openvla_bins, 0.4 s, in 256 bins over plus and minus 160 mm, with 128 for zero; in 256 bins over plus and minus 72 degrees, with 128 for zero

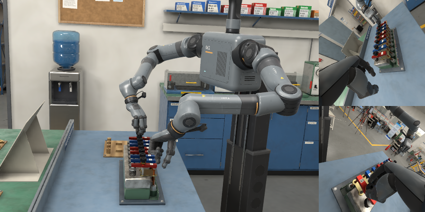R -96 120 1816, -5 97 23, 49 22 -84, 20, tips 17 30 124, 25 64 125, 6 68 124, -13 40 66. L 4 199 1345, -19 98 11, 66 21 -73, 13, tips 16 -26 123, 25 -67 125, 6 -43 74, -13 -40 67. Base. Camera 719, 5 -97 -23

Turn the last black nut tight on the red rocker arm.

129 129 128 125 189 143 6 129 135 126 127 123 126 128 125 127 128 128 125 128 128 128 128 128 128 34 128 128 128 128 128 128 128 128 128 128 128 128 128 128 128
